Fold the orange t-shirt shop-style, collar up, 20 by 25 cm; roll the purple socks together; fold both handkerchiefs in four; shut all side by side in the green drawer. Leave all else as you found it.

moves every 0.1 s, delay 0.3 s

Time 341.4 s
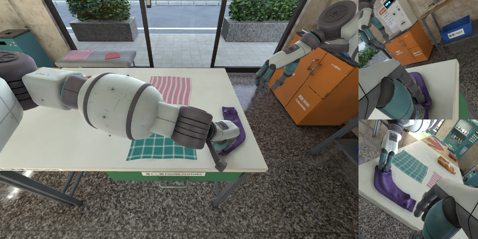C548 R592587374500600500400500497031t521532653i530583655m506584654e652535275 L537614318511599508420514442005t521455653i530430655m506430654e397547322 E500548

Lt501499499i500507498m500505500
L500505501t501495499i500505499m500501500
Lt502482494i499513495m501505497
Lt504469488i498520491m501508495
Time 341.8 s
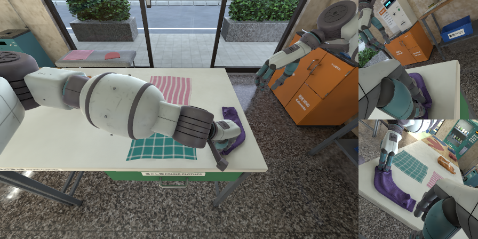C548 R592587374500600500400500497031t521532653i530583655m506584654e652535275 L537614319511599509420514442000t521454654i530434656m506435655e398547322 E500548

Lt505463484i498525489m501511494
hold
hold
L501502501498500503500
L502497502495500507500
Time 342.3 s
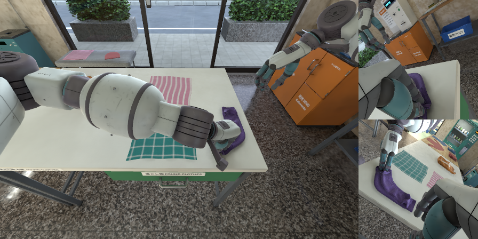C548 R592587374500600500400500497031t521532653i530583655m506584654e652535275 L537614318511599509420514442000t519453654i527434655m506437654e398547322 E500548

L504493502493500509500
L504489502492500510500
L503488502492500511500e521466508
L503487502493500510500
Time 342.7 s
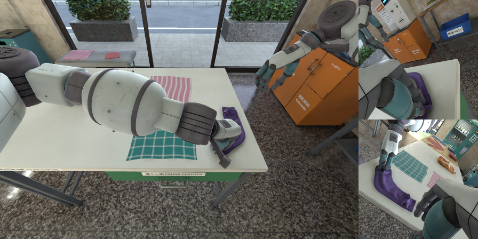C548 R592587374500600500400500497031t521532653i530583655m506584654e652535275 L537613319507600506419509442000t520453654i530436655m506437654e400543323 E500548

L502491502495500508500
L501495501
L500499500
hold
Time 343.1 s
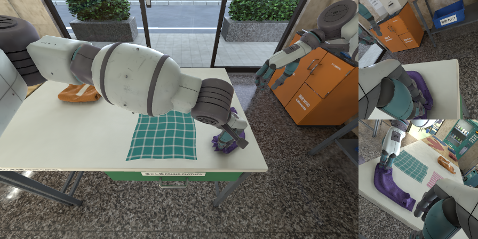C548 R592586374500600500400500497031t521532653i530583655m506584654e652535275 L538608319492600494419490442000t520453654i530436655m506437653e409531326 E500548

hold
hold
L502499502498500503500
L504498503496500505500
